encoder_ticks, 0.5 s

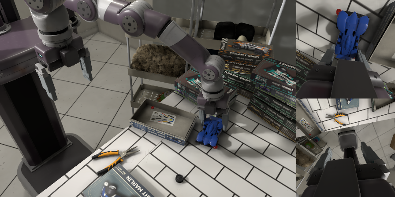R joints -27 24 0 105 0 51 27, 414 -10 283, 0 0 -100, 0 -100 0, 94. L joints 15 93 -9 36 0 49 -90, 655 353 23, 19 5 -98, -95 -26 -19, 65. Torso joints 730. Camera 893 -230 670, -51 54 -67, 73 68 -1
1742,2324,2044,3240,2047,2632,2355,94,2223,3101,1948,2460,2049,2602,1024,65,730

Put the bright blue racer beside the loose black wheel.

1785,2391,2072,3193,2020,2461,2263,42,2219,2958,1988,2618,2051,2548,1020,55,730
